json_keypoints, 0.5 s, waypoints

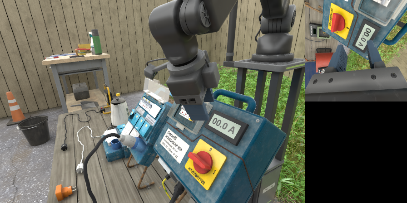R 461 142 511, -43 -7 -90, -74 -54 40, 46. Camera 695 407 654, -38 -86 -35, -90 43 -7
{"arm": {"points": [512.5, 150.8, 618.9, 485.4, 159.6, 497.8, 436.5, 124.3, 524.0]}}

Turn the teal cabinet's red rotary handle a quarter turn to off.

{"arm": {"points": [572.9, 133.8, 512.7, 526.4, 143.3, 397.7, 474.1, 141.1, 437.5]}}
